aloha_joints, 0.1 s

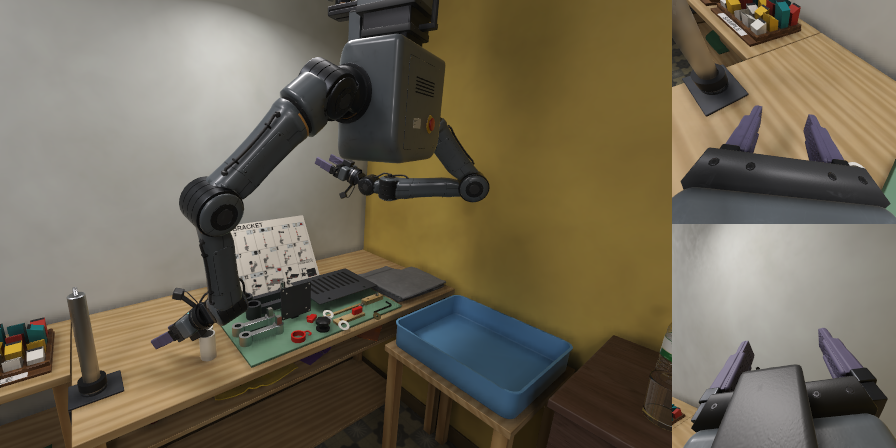R joints -44 20 -10 138 19 20 3, 376 -237 1286, 92 8 39, 6 -100 6, 94. L joints 27 46 -103 69 44 -42 -86, 440 436 833, 77 33 -54, 39 -92 -1, 60. Torso joints 718. Base. Camera -407 881 1394, 53 -81 -26, -83 -55 2
[0.465, 0.810, -1.806, 1.201, 0.770, -0.725, -1.499, 0.64, -0.760, 0.342, -0.175, 2.404, 0.324, 0.344, 0.051, 1.00, 0.718, 0.000, 0.000, 0.000]

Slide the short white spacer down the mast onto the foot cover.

[0.482, 0.765, -1.845, 1.250, 0.829, -0.747, -1.590, 0.64, -0.760, 0.342, -0.175, 2.404, 0.324, 0.345, 0.052, 1.00, 0.718, 0.000, 0.000, 0.000]
